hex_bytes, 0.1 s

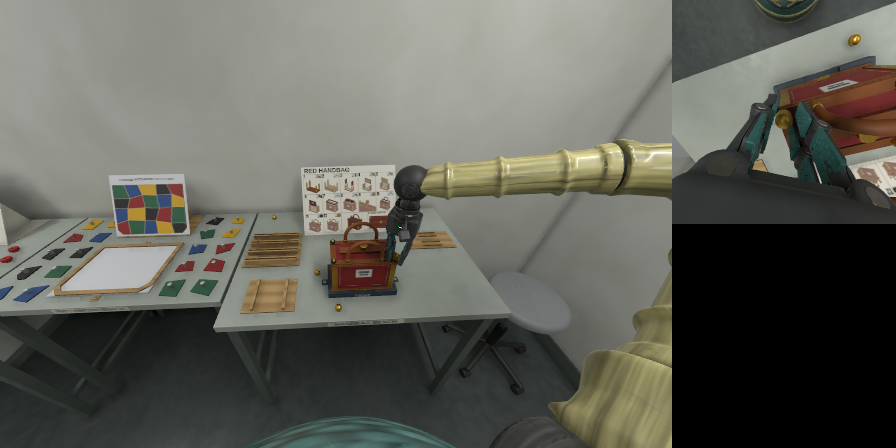R 182 472 486, 0 100 0, -86 0 52, 25. Base. Camera 649, 0 59 80, 100 0 0

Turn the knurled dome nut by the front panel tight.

7F97FF806800800566C6F800800800
